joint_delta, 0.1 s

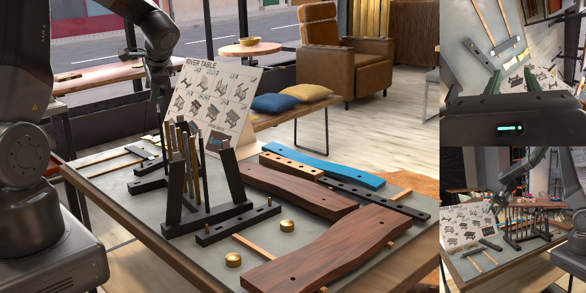R joints -24 30 86 43 49 17, 519 282 249, 10 61 -79, 25 75 61, 46. Torso joints 492. Base. Camera -71 -845 532, 55 76 -35, 79 -61 -8

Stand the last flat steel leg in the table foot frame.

R463548471540481715500 B500500500
